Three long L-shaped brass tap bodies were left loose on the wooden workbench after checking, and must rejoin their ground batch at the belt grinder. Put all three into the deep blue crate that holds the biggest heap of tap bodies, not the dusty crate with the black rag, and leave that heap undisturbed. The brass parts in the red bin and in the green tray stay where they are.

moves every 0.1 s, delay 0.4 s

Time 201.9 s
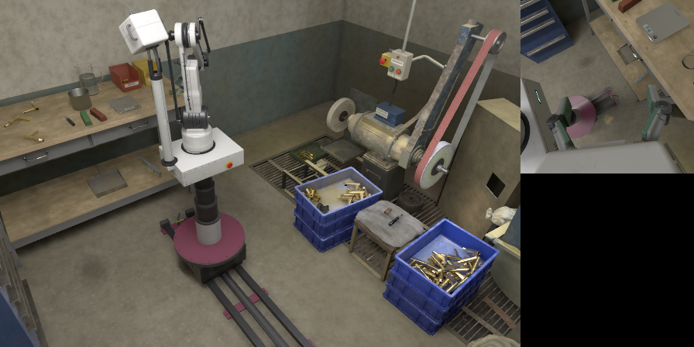C536 R376761819440579490477494597126e416647719

hold
B501500503
B505500510
B510500520
B516500531
B522500541
B527500550
B532498558
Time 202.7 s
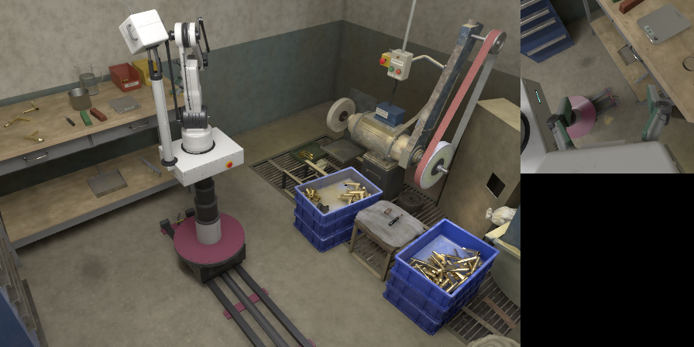C536 R372761819440579489475494597126e415647721

B536496566
B540495572
B543492578
B545489582
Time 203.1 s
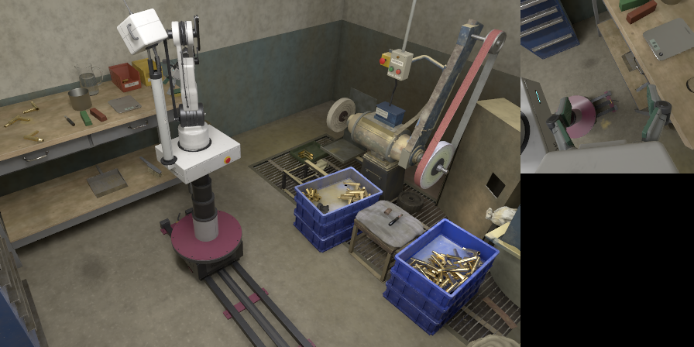C536 R356761820442579482464494593126e411647726

B547486584
B547483585
B546480586
B543478585
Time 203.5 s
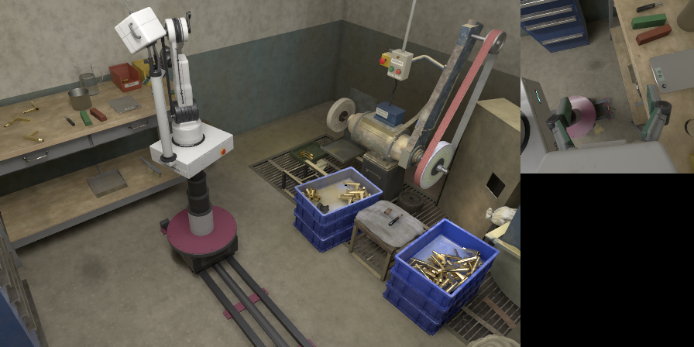C536 R325761820448580469443494582126e400647742

B540476582
B537475578
B533474573
B528475567
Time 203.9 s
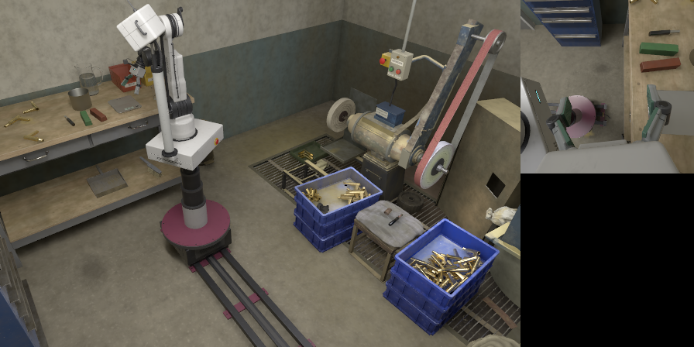C536 R297761815457580457425495565126e388647758

B524478560
B519481551
B514484542
B506492532
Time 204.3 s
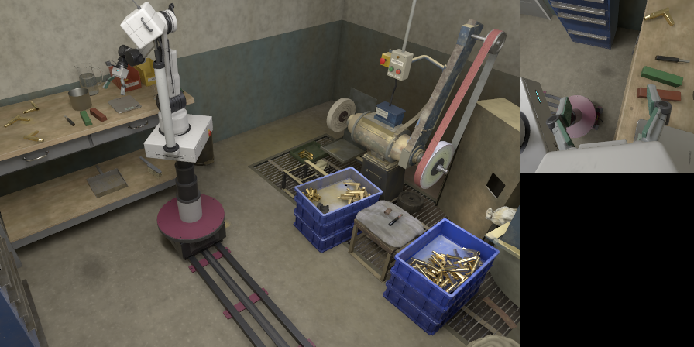C536 R278761809467580449413495548126e379647772

B501498522
B499501512
hold
hold
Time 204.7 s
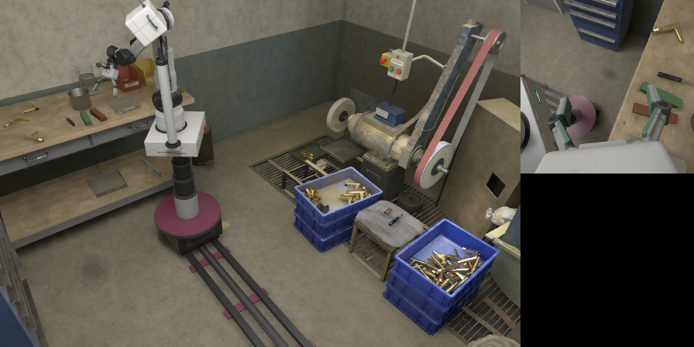C536 R269761803474579445407495537126e374647779

hold
hold
hold
hold
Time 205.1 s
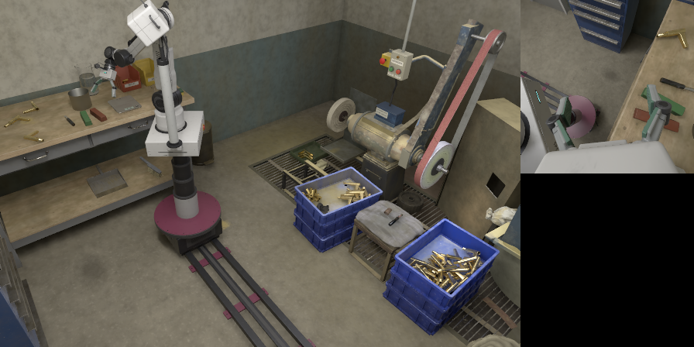C536 R269761800475579445406494535126e375647778

R500500500
R496501501502497502500
R491502503504493503500
R485504505507488505500
R480505507509485507500
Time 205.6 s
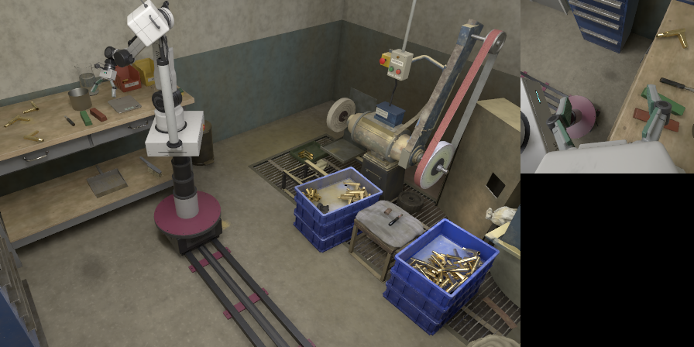C536 R269761800475579445406494535126e375647778

R477506508510482509500
R475507509511480510500
R474507509511479510500
R473507509512479510500
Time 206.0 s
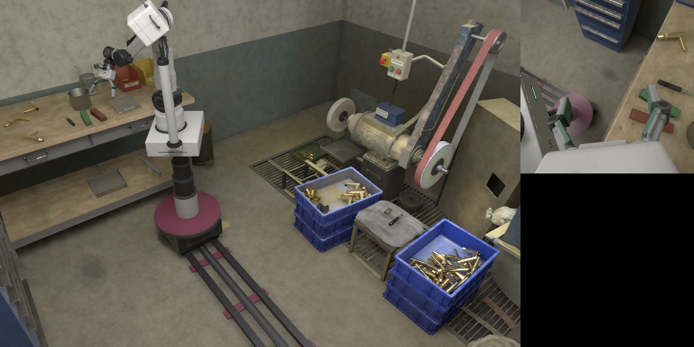C536 R266762801476581446404490527126e371647781

R473507509512479510500
R473507509512479510500
R473507509512479510500
R473507509512479510500
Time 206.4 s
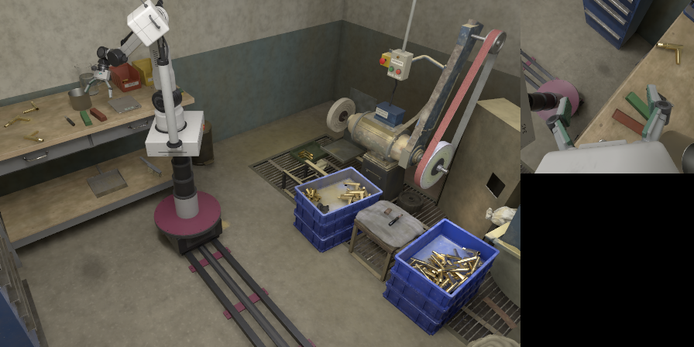C536 R259764804479585451403478504126e364647784

R473507509512479510500
R473507509512479509500
R473507509512479509500
R473507509511478509500
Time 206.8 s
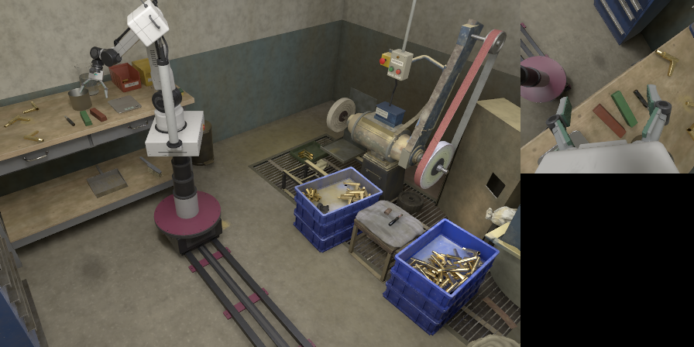C536 R250766807480589458408469478126e358648787

R474507510511478508500
R474506510511478507500
R474506510512478507500
R474506510512477506500
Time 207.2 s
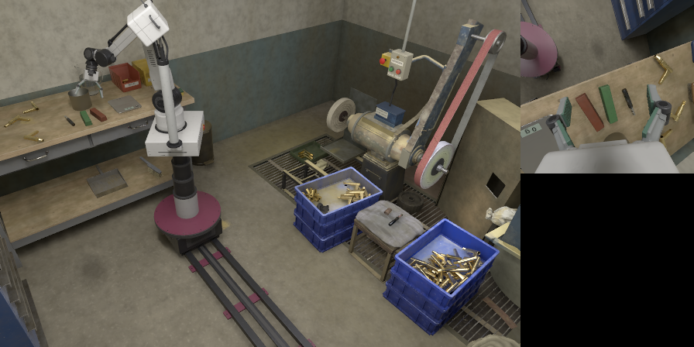C536 R243768809480591464417465456126e353648789

R474507510511477506500
R474507510511477505500
R474507510511477505500
R475506511512477505500
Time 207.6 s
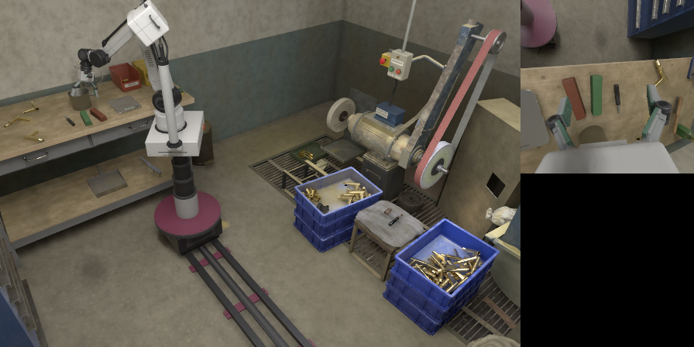C536 R233770813481594472436466431126e345650791

R475506511511477505500
R474507511511477505500
R474507510511477505500
R474507510511477505500
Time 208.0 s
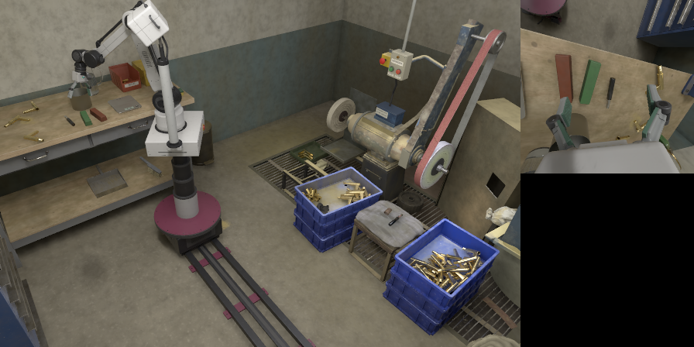C536 R225773816482596479458473413126e337652793

R475506511512477504500
R475506511511477503500
R474506511512477503500
R474506510511477502500
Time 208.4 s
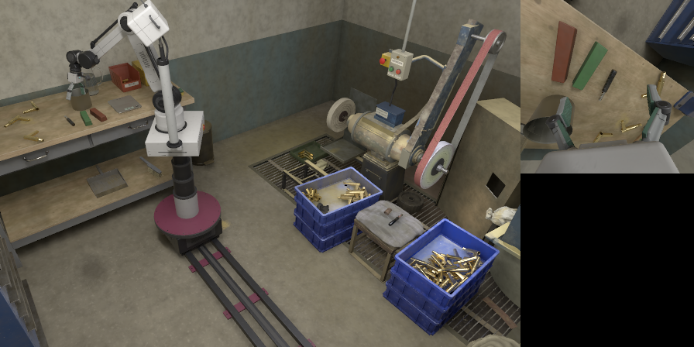C536 R218774819481597485480481404126e333653794

R475506511511476502500
R475506511511476501500
R475507512511476501500
R475507512512477501500
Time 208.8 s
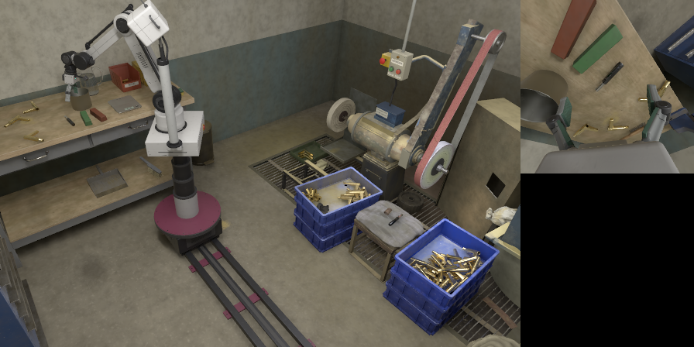C536 R209777823481598493509495401126e325657796

R475507512512477500500
R476506511512477500500
R476506511511476500500
R476506511511476500500
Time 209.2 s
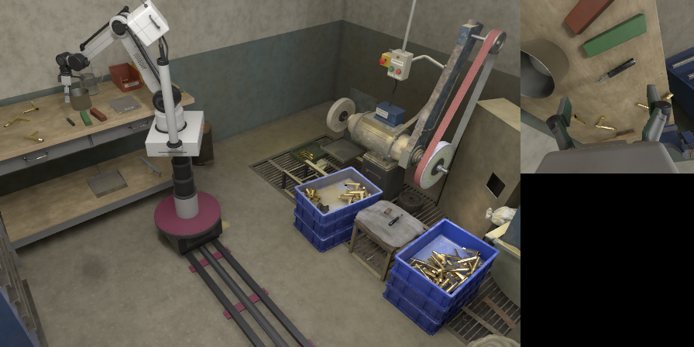C536 R201779827481598500535507406126e318660797

R475506512511476500500
R475506512512477499500
R475506512512477499500
R476506512512477499500
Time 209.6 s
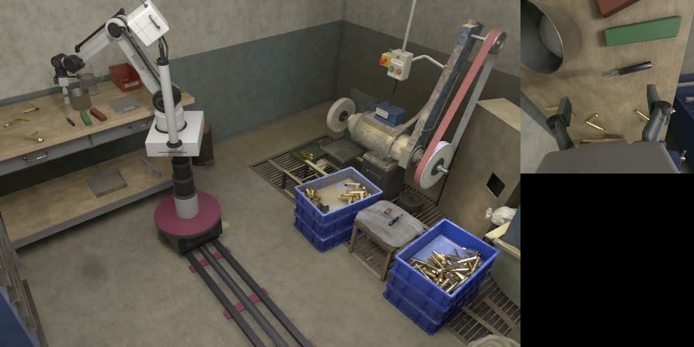C536 R193781831480598507558518420126e312663797

R476506512511477498500
R476506512511477498491
R476506512512477497500
R476506512512477497482
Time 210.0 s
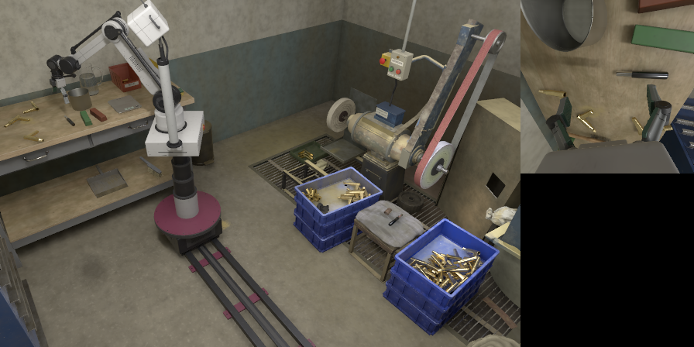C536 R187782834479597513574525438126e308666798

R476506512512477497500
R476506512512477496490
R476506513512477496500
R476506512512477495487
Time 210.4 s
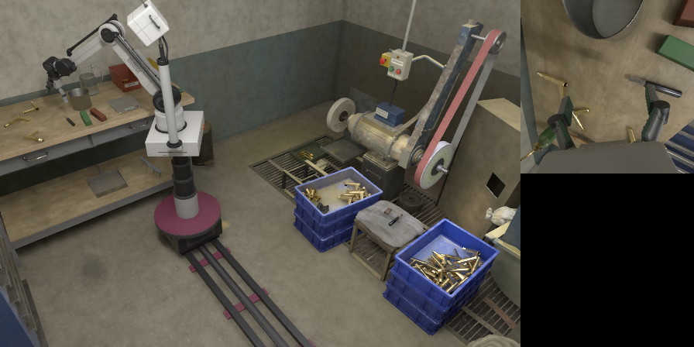C536 R178785838477595520589529465113e301671799

R476506513513478495500
R476506513513478495488
R476506513513478495500
R477506513512478495488
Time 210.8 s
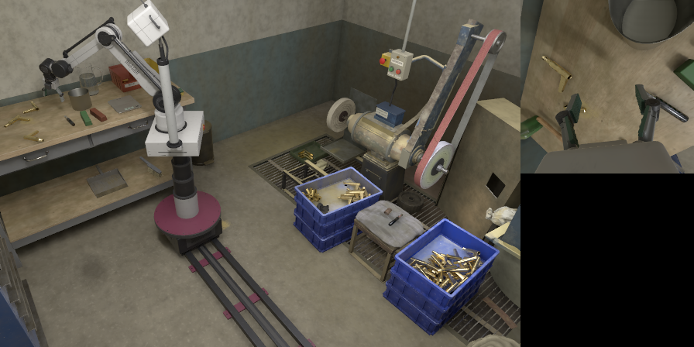C536 R171786842475593526596527493096e295676800

R477505513512477495500
R476505513512477495486
R472505515513477495500
R465506517513478495490
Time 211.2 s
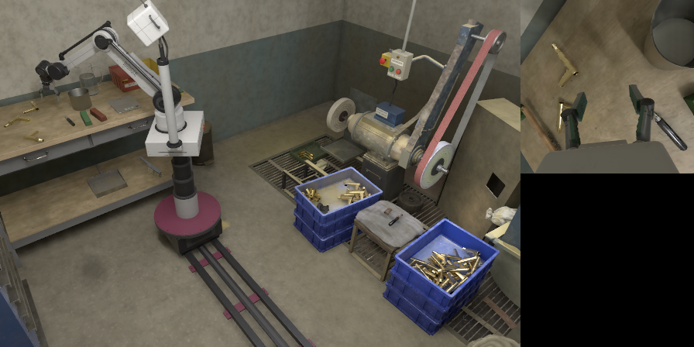C536 R163788847474591533596521520078e290681801

R453506521512480495500
R444505525510483496500
R440503526507488497500
R443502525504492499500
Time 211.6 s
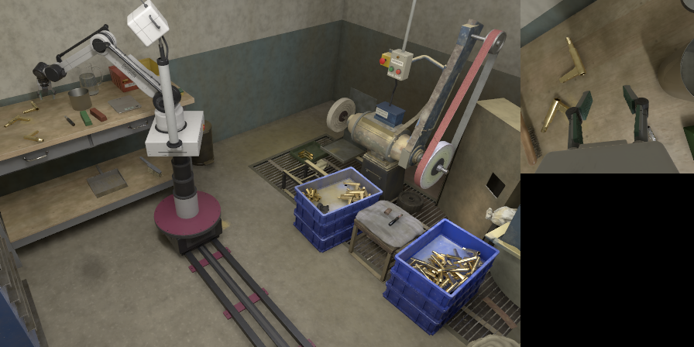C536 R155790851470588538589511545058e285687802

R453500520502496500500
R464500515
R478500509
hold
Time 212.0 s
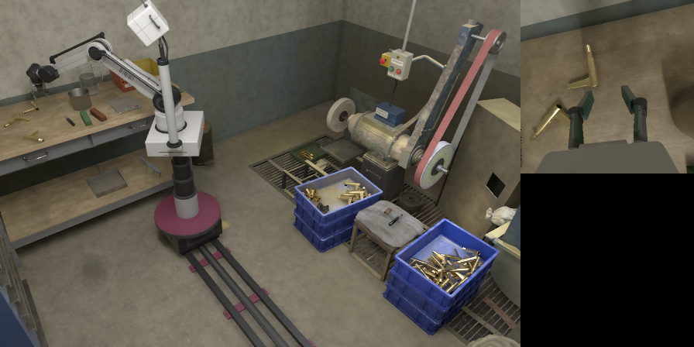C536 R138791859468585541579501561054e274703805

R496500502
hold
hold
hold
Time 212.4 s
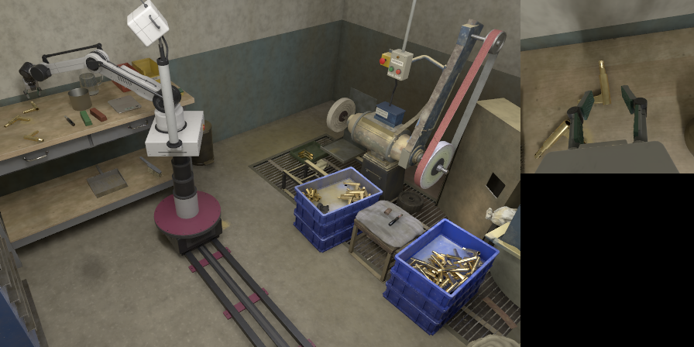C536 R127792864467585541578500563054e269714808

R497508500499500499500
R495516501498500498500
R492525502
R492528502497500498500
R493529503497500498500
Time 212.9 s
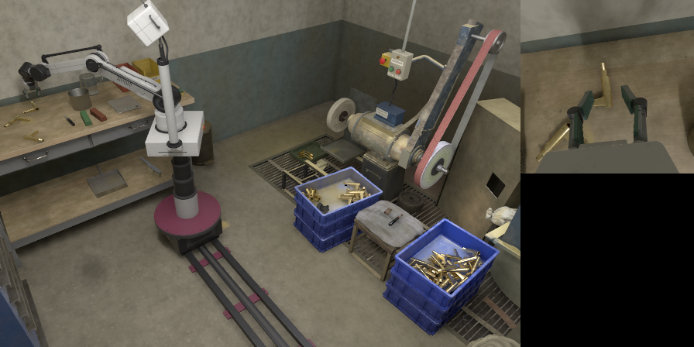C536 R127792864467585541578500563054e268715808

R493529503497500498500
R494529504498500498500
R494529504
R495526504
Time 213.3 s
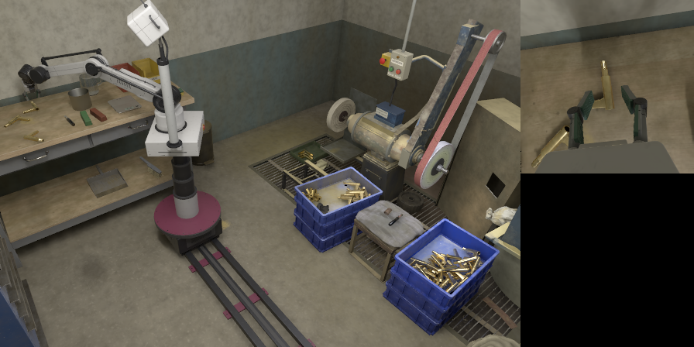C536 R124799864469587539578500563054e265724809

R496523504
R498515503
hold
hold
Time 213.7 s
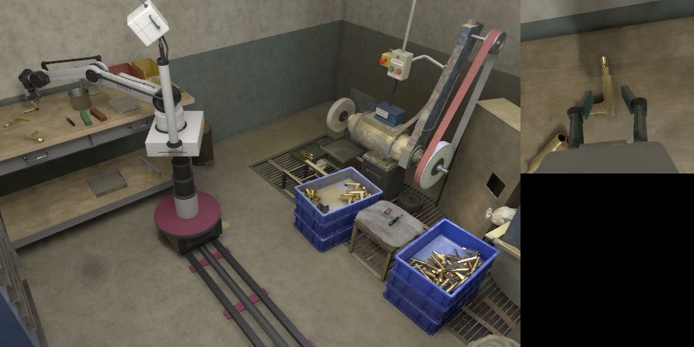C536 R122808866470588537578500563054e263735810

R500500500500500500460
R500500500500500500460
R500500500500500500460
R500500500500500500460
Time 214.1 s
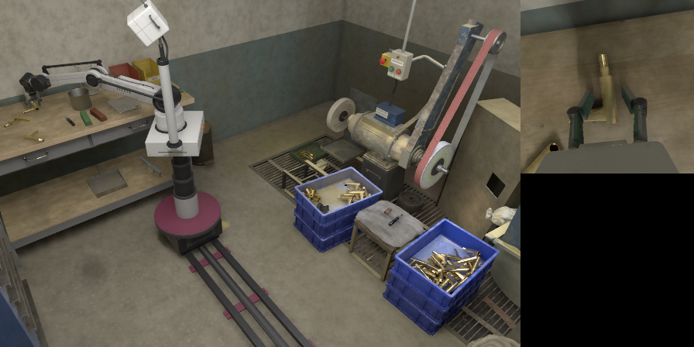C536 R122813867470588537578500563054e262738811

hold
hold
hold
hold
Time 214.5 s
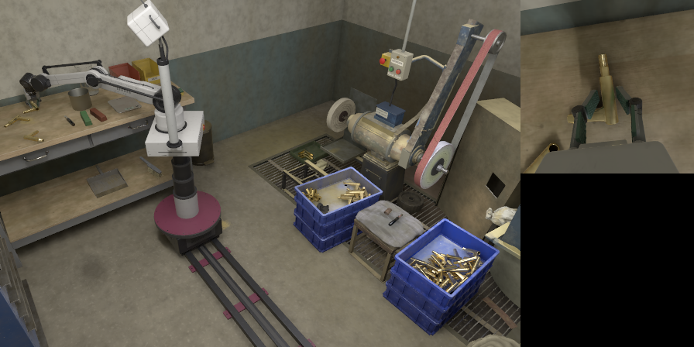C536 R122813867470588537578500563025e262738811

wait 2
R502489498
R505478495
R513466492
R523460489
R534457486
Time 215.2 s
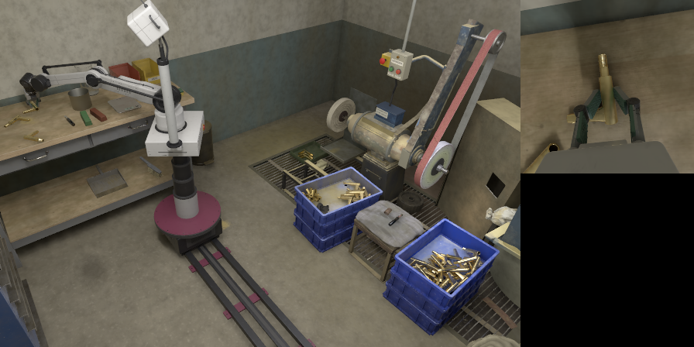C536 R122812867470588537578500563025e262738811

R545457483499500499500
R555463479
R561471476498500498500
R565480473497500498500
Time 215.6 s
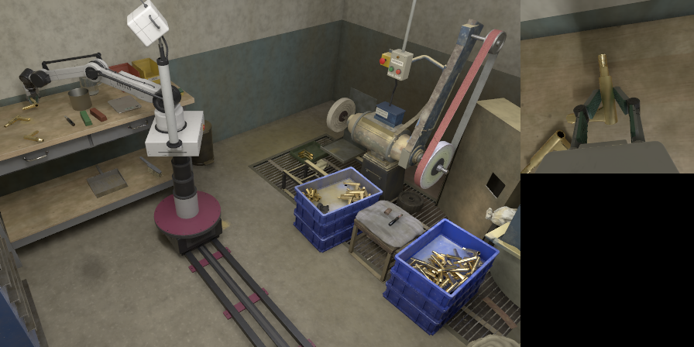C536 R127801864470588537578500563025e267720809

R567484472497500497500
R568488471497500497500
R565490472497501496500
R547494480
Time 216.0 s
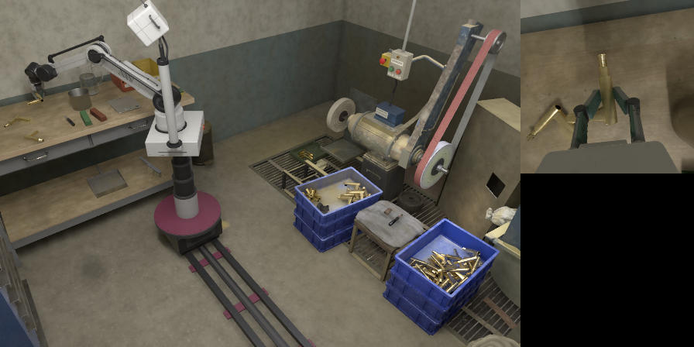C536 R145791856471589536578500563025e279695805

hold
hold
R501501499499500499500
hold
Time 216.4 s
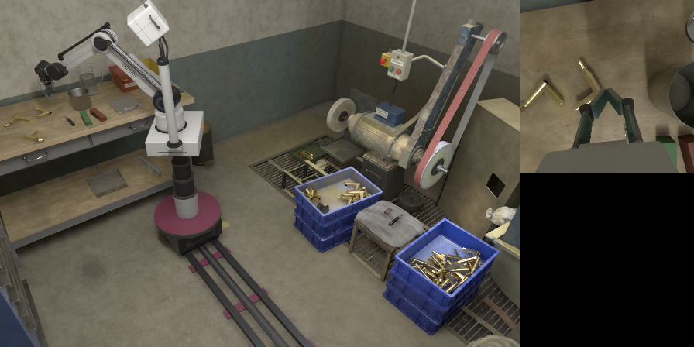C536 R165787848473590533578500563000e292679801

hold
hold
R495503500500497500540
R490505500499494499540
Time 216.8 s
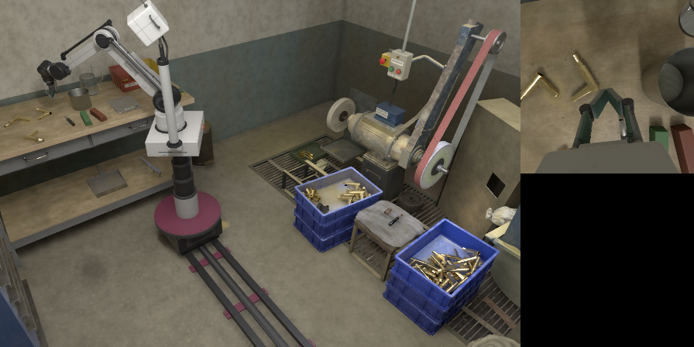C536 R167787847474591533578500563000e294677800

R486508500499491499540
R484509500499490498540
R484509500499489498531
R483509499498489498500
R483509500498489499500
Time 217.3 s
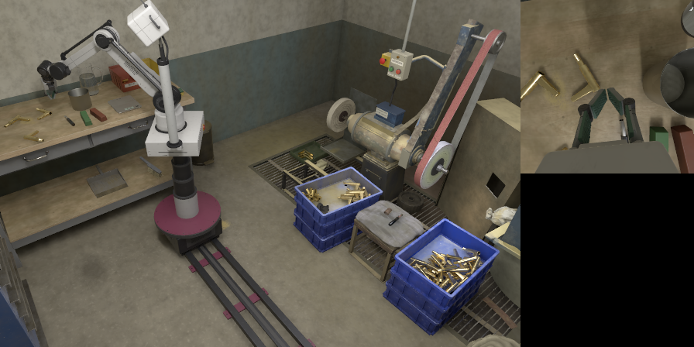C536 R166788847473591531576500565016e292679801

R483509500498489499500
R484509500499489499500
R484509500499489498500
R484509500499489498500
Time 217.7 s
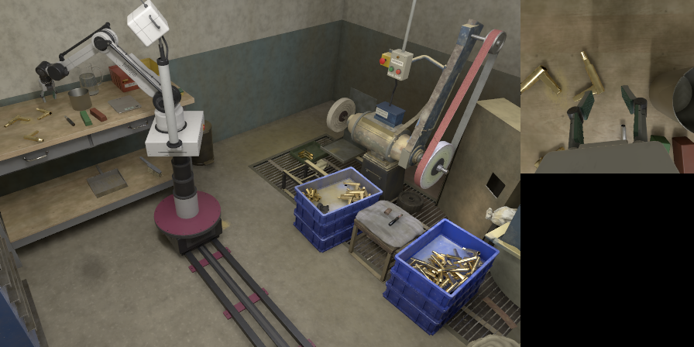C536 R160791847472592527568499574054e288683803

R483510500498489498500
R483514500498489499500
R484518500498491499500
R487524501499493500500
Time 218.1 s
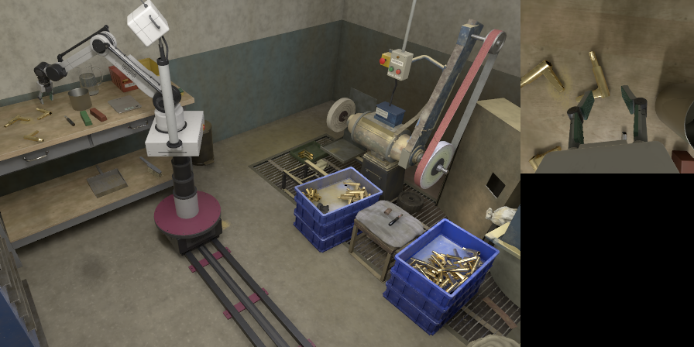C536 R155794847471593522558499581054e285687804

R490528502
R493530502500498500500
R495531503
R496528502
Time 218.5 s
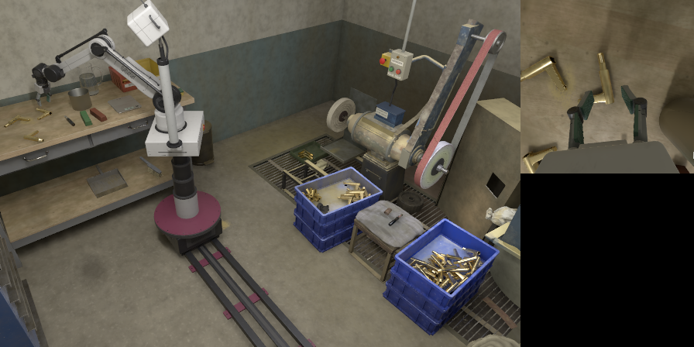C536 R150798847470594517549500587054e281693806

R496525502
R497517501
hold
hold
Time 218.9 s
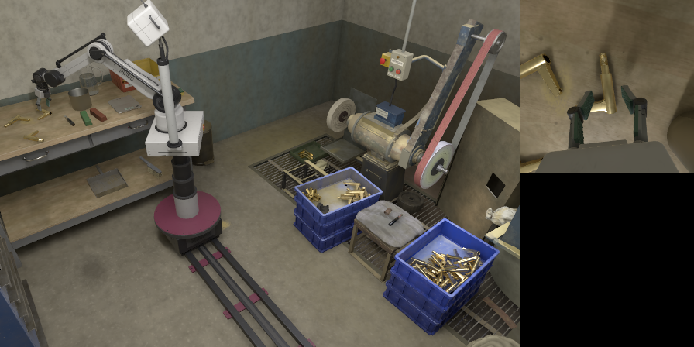C536 R148808847470594516546500589054e277699807

R500500500500500500460
R500500500500500500460
R500500500500500500460
R500500500500500500460
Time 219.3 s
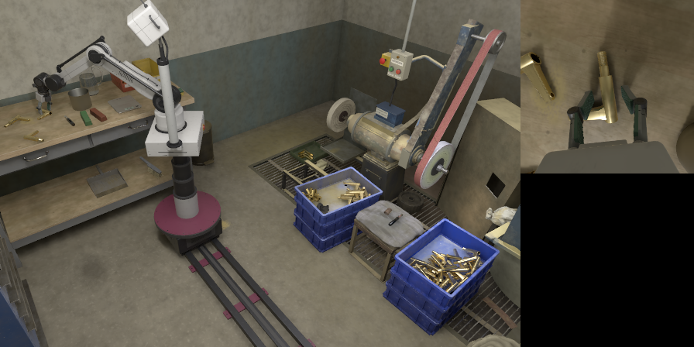C536 R147813848470594516546500589054e275702808

R500500500500500500468
hold
hold
hold
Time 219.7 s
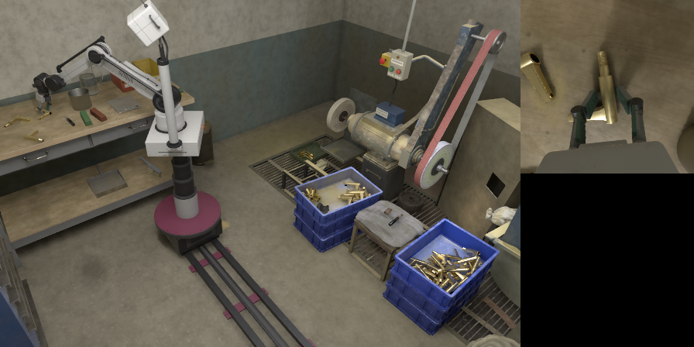C536 R147813848470594516546500589026e275702808

R502489499
R505478498
R511466496
R517459495
R527455492
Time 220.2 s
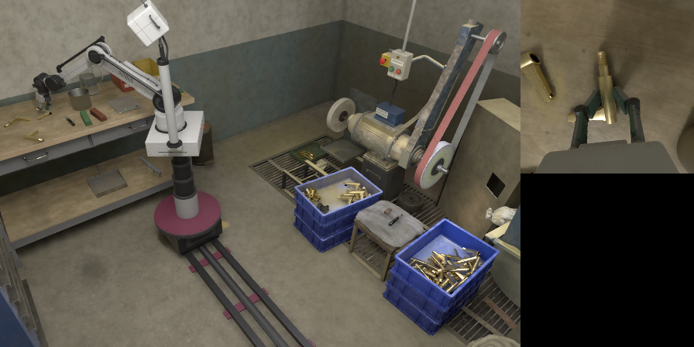C536 R147813848470594516546500589025e275702808

R537454490
R549460486
R557469484
R562477482
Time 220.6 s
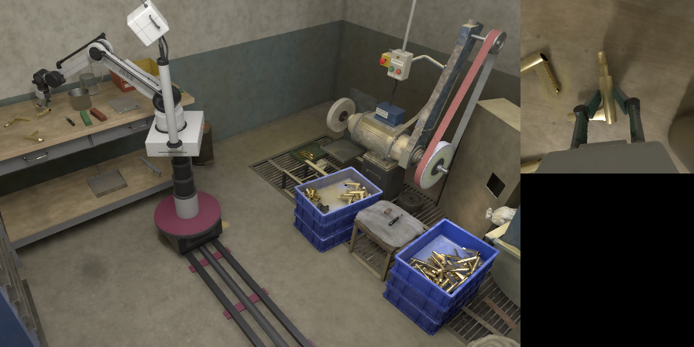C536 R150803847470594516546500589025e281693806

R565481481
R566483480
R567484480
R566485480
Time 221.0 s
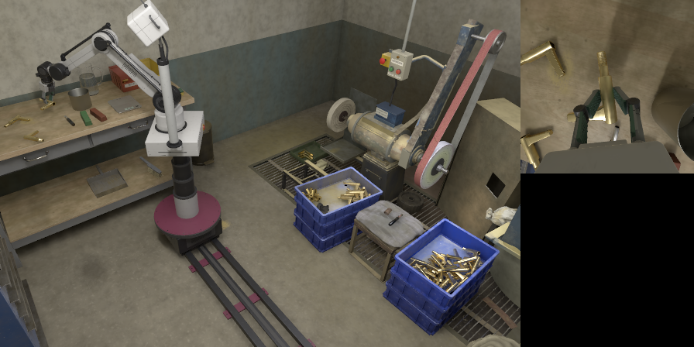C536 R165791842469594516546500589025e295677802

R565485481
R560486483
R553488485
R543490488
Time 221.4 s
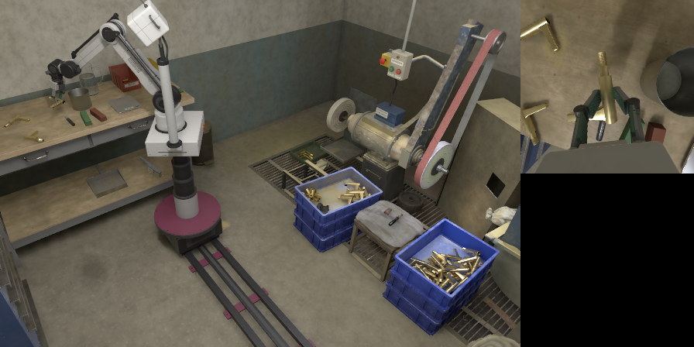C536 R185786836469594516546500589025e311664798

R532493490
R520495494
R510497497
hold
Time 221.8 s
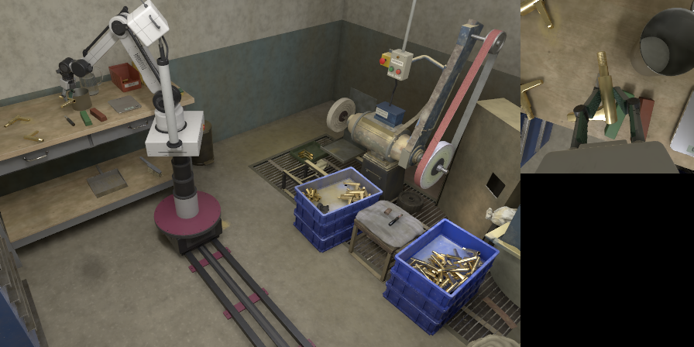C536 R204782830469594516546500589025e325656794

hold
hold
B499501498
B497504493
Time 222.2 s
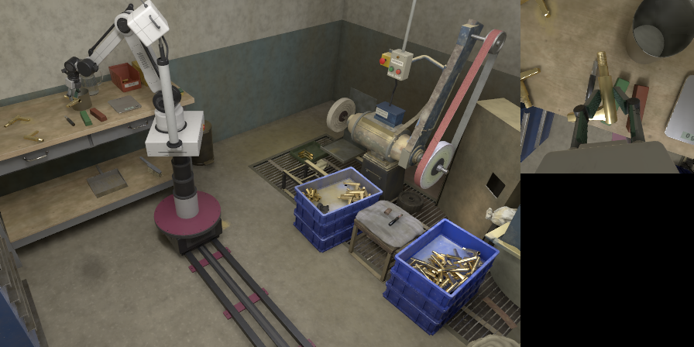C536 R211780828470594516546500589025e329654792

B494509485
B490515477
B485520469
B481525461
B477529454
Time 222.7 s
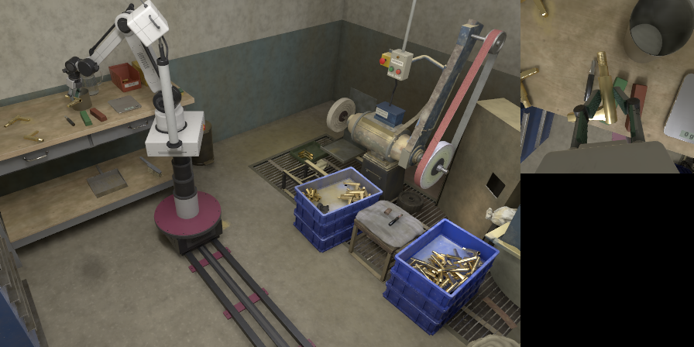C536 R213780830470594516548500588025e331654792

B472533447
B467537441
B461540435
B456541430
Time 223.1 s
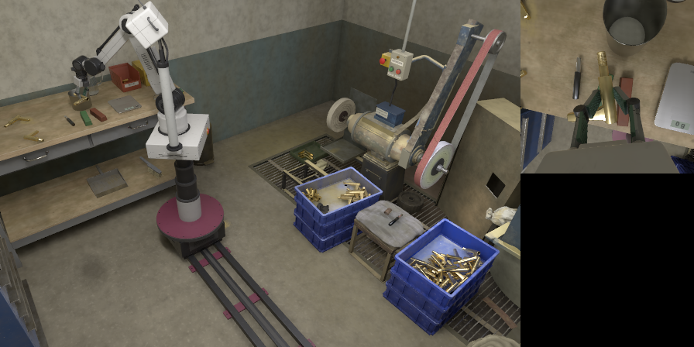C536 R225780837472594519557500582025e339654787

B450542426
B445542423
B440541420
B436539418
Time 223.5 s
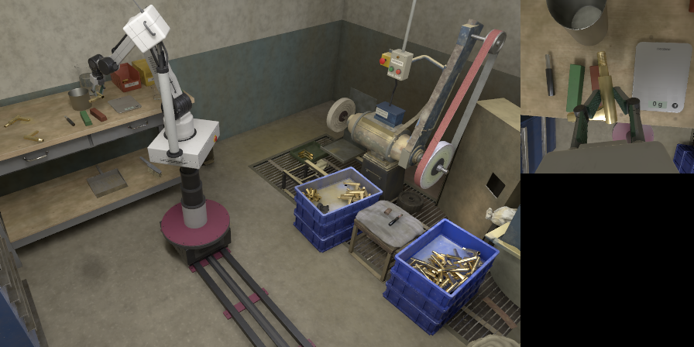C536 R253780847476594524571500571025e355654777

B432536417
B430532416
B429527417
B429522418
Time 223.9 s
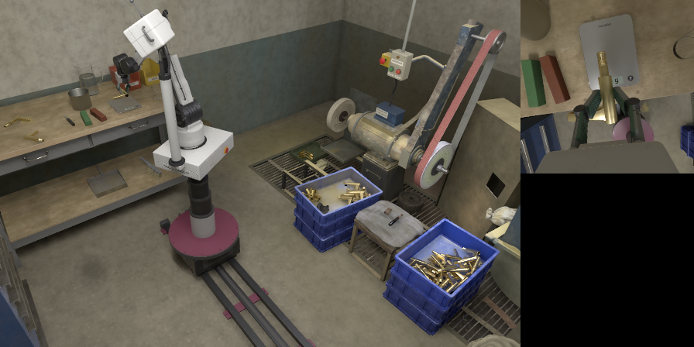C536 R295780853482594529585500553025e379654762

B430518421
B433513424
B437508428
B441505432
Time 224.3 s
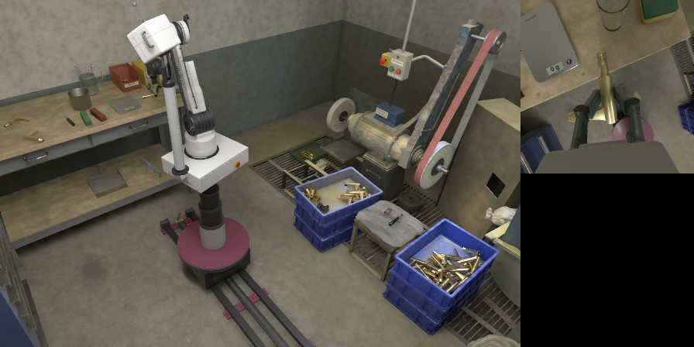C536 R345780852489594532595500531025e406654744

B446502437
R499499499 B452499443
B458497449
B465496456
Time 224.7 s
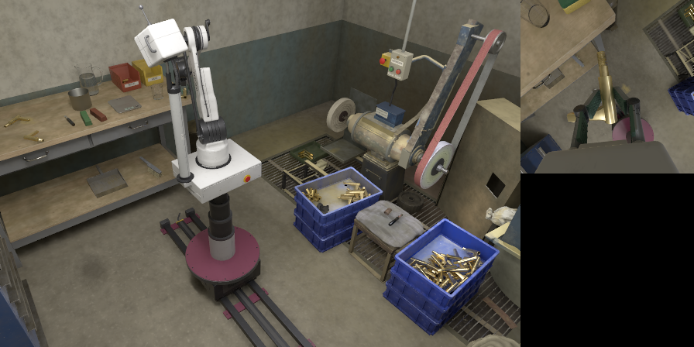C536 R394780845496594534599500511025e430654727

B471496464
B478496472
B484497480
B491498488
